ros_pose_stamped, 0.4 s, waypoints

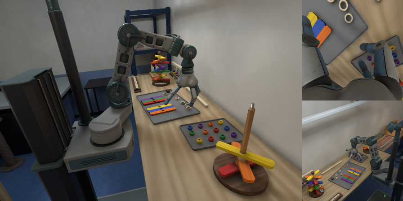R 494 116 110, 0 -1 -100, 15 -99 1, 148, tips 0 -126 136, 41 0 157, 0 41 157, -125 0 136. Base. Camera 177 -643 498, 14 90 -42, 98 -19 -8
pose: {position: {x: 0.4938, y: 0.1162, z: 0.1102}, orientation: {x: 0.997, y: 0.074, z: -0.001, w: 0.003}}
gripper: {position: 0.1482}
thumb: {thumb_x: 0.0000, thumb_y: -0.1264, thumb_z: 0.1356}
index: {index_x: 0.0412, index_y: 0.0000, index_z: 0.1575}
middle: {middle_x: 0.0000, middle_y: 0.0408, middle_z: 0.1571}
ring: {ring_x: -0.1255, ring_y: 0.0000, ring_z: 0.1362}
base: {forward: 0.0000, left: 0.0000, turn_left: 0.000}

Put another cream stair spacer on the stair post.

pose: {position: {x: 0.5124, y: 0.2759, z: 0.0911}, orientation: {x: 0.988, y: 0.157, z: 0.002, w: 0.001}}
gripper: {position: 0.1483}
thumb: {thumb_x: 0.0000, thumb_y: -0.1257, thumb_z: 0.1351}
index: {index_x: 0.0415, index_y: 0.0000, index_z: 0.1573}
middle: {middle_x: 0.0000, middle_y: 0.0409, middle_z: 0.1570}
ring: {ring_x: -0.1259, ring_y: 0.0000, ring_z: 0.1358}
base: {forward: 0.0000, left: 0.0000, turn_left: 0.001}
